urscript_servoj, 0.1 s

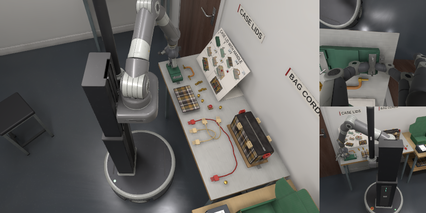R joints -83 59 -16 94 19 34 -65, 256 542 857, 2 2 -100, -29 96 1, 12, tips 0 -20 158, 30 113 166, 0 15 161, -30 113 166. Torso joints 899. Base. Camera 189 -691 2164, -1 54 -84, 100 1 -1
servoj([-1.4400, 1.0256, -0.2801, 1.6460, 0.3263, 0.5924, -1.1414])
rq_move(234)
set_thumb([0.000, -0.020, 0.158])
set_index([0.030, 0.113, 0.166])
set_middle([0.000, 0.015, 0.161])
set_ring([-0.030, 0.113, 0.166])
set_torso([0.899])
set_base([0.000, 0.000, 0.0000])

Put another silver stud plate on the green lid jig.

servoj([-1.4321, 1.0416, -0.2795, 1.6147, 0.3083, 0.6378, -1.1488])
rq_move(255)
set_thumb([0.000, -0.019, 0.157])
set_middle([0.000, 0.012, 0.159])
set_base([0.000, 0.000, 0.0001])
